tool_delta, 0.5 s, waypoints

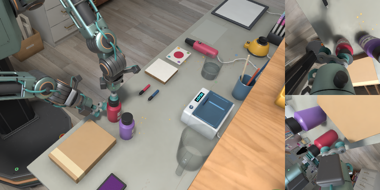R -108 760 547, 68 72 15, -70 70 -16, 40. L -60 713 594, -2 99 16, 15 16 -97, 0. Camera 821, 6 77 64, 100 -7 0

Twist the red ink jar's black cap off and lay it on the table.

R500499494498500500500 L500500501504500500500
